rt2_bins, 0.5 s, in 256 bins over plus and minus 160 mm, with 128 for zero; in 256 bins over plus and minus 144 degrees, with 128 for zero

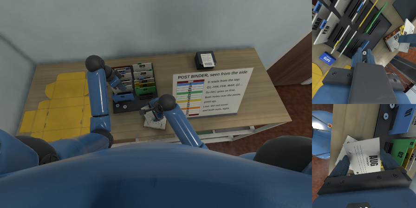R 374 23 109, 18 30 -94, 83 47 31, 89. L 499 187 169, 7 -31 -95, -81 -57 12, 15. Base. Head 0 66. Camera 89 0 855, 41 0 -91, 0 -100 0

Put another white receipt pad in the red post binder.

0 132 122 120 114 137 96 41 182 163 104 142 131 107 214 128 128 128 128 128
